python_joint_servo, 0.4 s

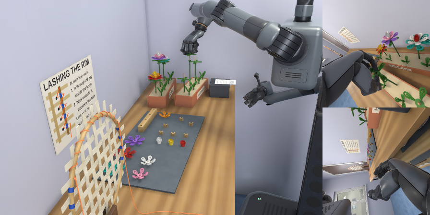R joints -43 15 -10 111 -75 83 -160, 217 -57 941, -34 83 44, 64 55 -53, 50, tips 17 13 124, 27 79 125, 6 80 125, -16 80 121. L joints 116 7 -102 43 -83 103 -63, 580 -92 1101, 0 1 -100, -41 -91 -1, 5, tips 17 -30 108, 25 -59 109, 6 -44 67, -13 -42 60. Torso joints 682. Base. Camera -25 1328 1491, 45 -79 -41, -88 -47 -5
right.servo_j([-0.756, 0.267, -0.177, 1.935, -1.314, 1.441, -2.796])
right.gripper.move(0.050)
right.move_thumb(0.017, 0.013, 0.124)
right.move_index(0.027, 0.079, 0.125)
right.move_middle(0.006, 0.080, 0.125)
right.move_ring(-0.016, 0.080, 0.121)
left.servo_j([2.029, 0.124, -1.779, 0.755, -1.450, 1.790, -1.103])
left.gripper.move(0.005)
left.move_thumb(0.017, -0.030, 0.108)
left.move_index(0.025, -0.059, 0.109)
left.move_middle(0.006, -0.044, 0.067)
left.move_ring(-0.013, -0.042, 0.060)
torso.move(0.682)
base.move(0.000, 0.000, 0.000)

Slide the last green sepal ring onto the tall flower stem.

right.move_middle(0.006, 0.081, 0.125)
left.servo_j([2.016, 0.119, -1.784, 0.760, -1.455, 1.779, -1.091])
left.gripper.move(0.002)
left.move_thumb(0.018, -0.032, 0.107)
left.move_index(0.025, -0.057, 0.108)
left.move_middle(0.006, -0.044, 0.068)
